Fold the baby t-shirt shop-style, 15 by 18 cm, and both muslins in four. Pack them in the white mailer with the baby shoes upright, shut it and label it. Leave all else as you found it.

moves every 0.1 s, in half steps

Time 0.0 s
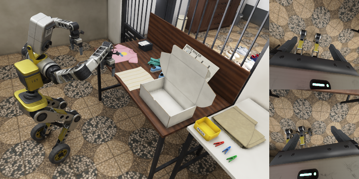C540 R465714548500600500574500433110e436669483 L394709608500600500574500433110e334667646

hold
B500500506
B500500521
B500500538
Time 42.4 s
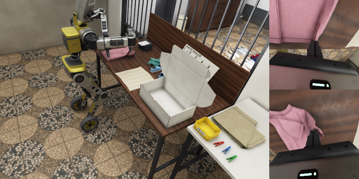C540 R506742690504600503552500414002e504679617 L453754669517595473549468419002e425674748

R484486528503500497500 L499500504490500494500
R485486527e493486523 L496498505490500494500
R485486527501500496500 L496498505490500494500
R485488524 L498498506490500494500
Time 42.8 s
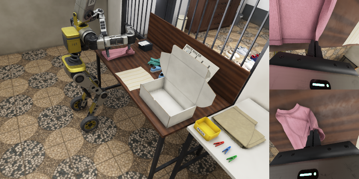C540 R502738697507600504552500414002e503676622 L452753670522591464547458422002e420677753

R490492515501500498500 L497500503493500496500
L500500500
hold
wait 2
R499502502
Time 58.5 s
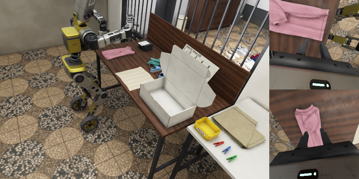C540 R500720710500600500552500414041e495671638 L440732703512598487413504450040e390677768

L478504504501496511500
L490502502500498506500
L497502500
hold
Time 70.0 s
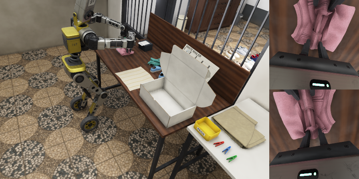C540 R502754705493599512586500552028e501689628 L488754728507599488414500449028e416688756

R505496504 L506496502
R509492508 L510492506
R512490508 L512490508
R515492507 L513492509
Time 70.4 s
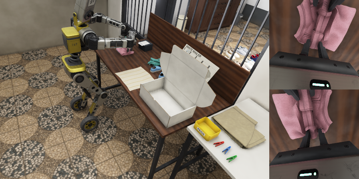C540 R504753707493599512586500552028e500689629 L490753730507599488414500449028e417688755

R518494510e495490515 L518494510
R521496513 L522496511
R522498514 L524498512
R522500514 L522500514
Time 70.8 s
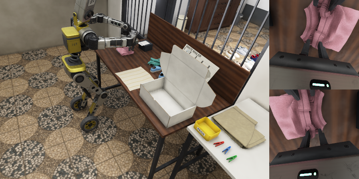C540 R509752710492599512585500552028e499688632 L495752732507599488414500449028e420688753

R524498515 L522498514
R525498514 L522498514
R522498514 L524498512
R519492511498500499503 L521492513500500500503
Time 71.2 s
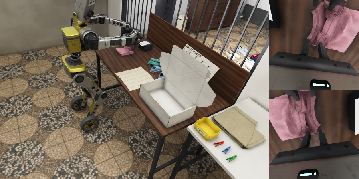C540 R513752712492599512585500552028e496688637 L499752735507599488414500449028e424688749

R507466504 L507466504
R492440493500504500500 L493438496501498498500
R490438472498516499500 L480438493503490500500
R491454458496528499500 L471454494505480504503
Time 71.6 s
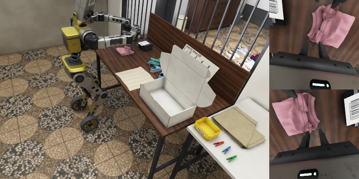C540 R513740709494599511589500545031e498683634 L497740735507599489417500444034e423684751

R494464449494532500500 L467464492503478505500
R494462449493534499504e518466452 L466464494503478505500e477468517
R494462449493534499500e514462456 L466462494505476504500
R492462448494534500500e513468458 L467462492505476504503
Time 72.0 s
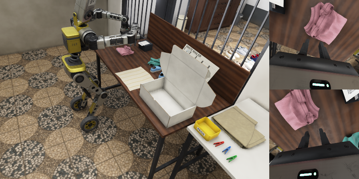C540 R511732698498600508598501520035e502676624 L490732733506600494428500430037e418677755

R492464448493534502500e510476458 L467462492503478505500
R492462451492534501504 L466462494503478505500
R492462451493534499500 L467464492503478505500
R492462448494534500500 L467462492503478505503
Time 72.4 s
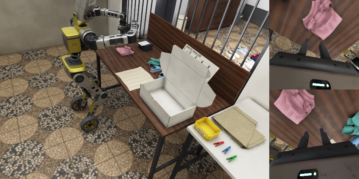C540 R510724687499600503600501494039e504671614 L483724732503600497441499419040e414672757

R492462448494534500500 L467462492505478507500
R492466454493532499500 L470464495505478504500
R495480472496520499500 L481478497503486503500
hold
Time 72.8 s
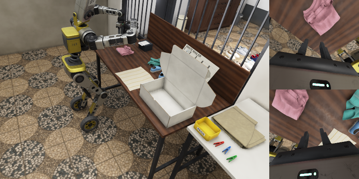C540 R508718679501600500597500476039e505667607 L477718731500600501452501412040e411668758

R501500498
hold
R499502504500498500495 L500504497498502499494
R491520516502486501500 L502520494497510497500
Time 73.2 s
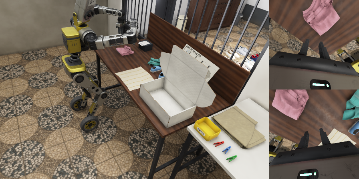C540 R508718680500600500597500478034e505667607 L478718730501600500451500413034e411669758

R485540529504472501491 L507540492497518497494
R481548537507466501500 L508548491495522496500
R480548535507466501494 L506548490495524496494
R480546535507466501500 L506546490495524496500
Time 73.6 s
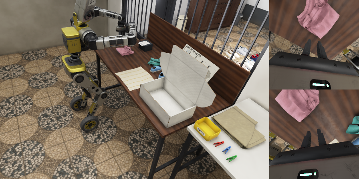C540 R504729687499600505600501503022e505673612 L479729728503600496437499423022e411674759

R480546535506466500494e498520527 L508548491495524496494e502520501
R480548535506466500500e496518529 L508548491497522495500
R480548535507466501494 L506546490497522495494
R480546535507466501500 L506548490495522496500
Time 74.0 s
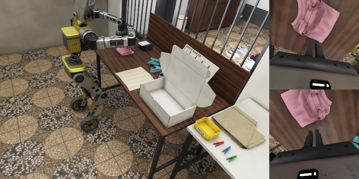C540 R499739695496600509596501528010e504678618 L481739726505600493424499435009e412679759

R480546535507466501497 L506546490494522495500
R480548535507466501500 L506546490494524495500
R481546531506468500500 L505544491497522495500
R489538519503480500500 L504538495
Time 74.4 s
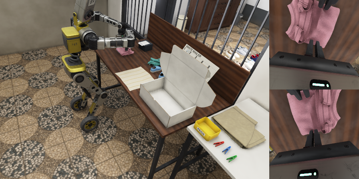C540 R496748701494599512587500549004e503685624 L482748724507599489415500447009e412685759

R495528506 L501530498498504499503
R500524500 L500526500500500500503
R500526500 L500524500500500500495
R500526500 L500526500
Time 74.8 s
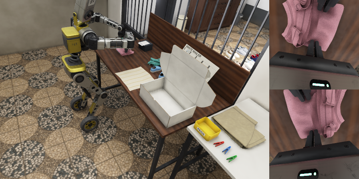C540 R495755702493599512586500552004e502688625 L482755724507599488414500449005e412689758

R502524501502500501509 L500524500500500500508
R505514504 L504514501
R507506504500500500509 L507506504500500500509
R507502504 L509502505
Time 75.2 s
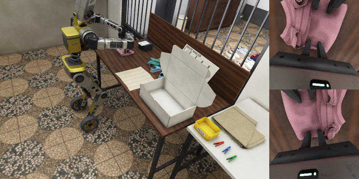C540 R496757703493599512586500552022e502690625 L483758724507599488414500449022e413691758

R509502505500500500509 L509500505500500500509
R510502506 L510500506
R509502505500500500509 L510502506500500500509e505494497
R509502505 L509502505
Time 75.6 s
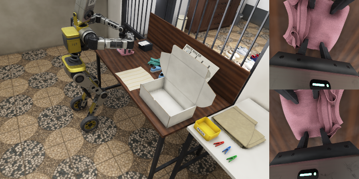C540 R498757704493599512586500552040e501691626 L485758726507599488414500449040e414690757

R509502505500500500509 L509500505500500500509
R509502505 L508500507
R509502505500500500509 L508502507500500500510
R509502505 L509502505
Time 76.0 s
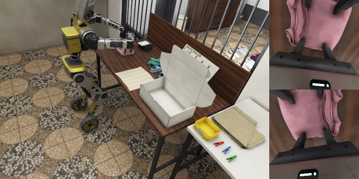C540 R500758705493599512586500552058e501691627 L487758727507599488414500449058e415690756

R509502505500500500509 L510502504500500500509
R510502506 L509502505
R509502505500500500509 L509502505500500500509
R509502505 L510502506
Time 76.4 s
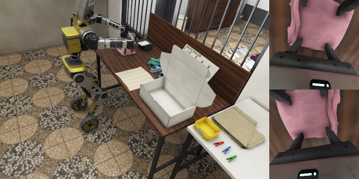C540 R502758706492599512586500552076e500691629 L489758728507599488414500449076e417690755

R508502507 L509502505
R506502505
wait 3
L502500501
hold
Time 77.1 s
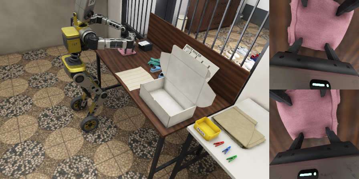C540 R503758707492599512585500552076e500691630 L490758728507599488414500449076e418691755

R503490500e502486504 L502490501
R504476501 L502476501
R503470503 L503468503
R502468501 L504470501
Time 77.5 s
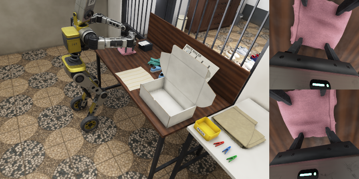C540 R503754707492599512586500552076e500688630 L490754729507599488414500449076e417689755

R502468501 L504468501
R503468500498502499496 L502468501500498500500
R505466485498506499500 L497468500502486501500
R506466468497512500494 L496466499502472504500
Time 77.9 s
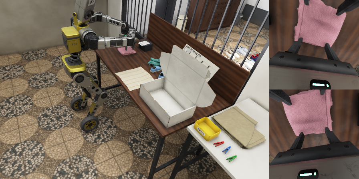C540 R504748707493599512586500551072e501685628 L490748729507599488415500447076e417685755

R508466460496514499500 L494464495502466504500
R508466460496514499496 L494466495502464504500
R508466460496516499500 L493466499502464504500
R510464458496516499496 L493464496502464504500e498470499
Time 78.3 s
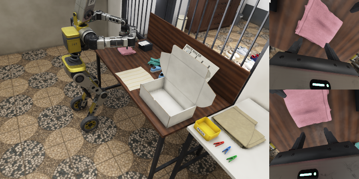C540 R506740699495599510591500541064e504680620 L489740728507599491432498427076e417681756

R510464458496516499500 L493464496502464504500
R510464458496514499496e506476466 L493466496502466504500
R510466461496514499500e503472469 L493466496502466504500
R508466460494516500496 L493464496502464504500
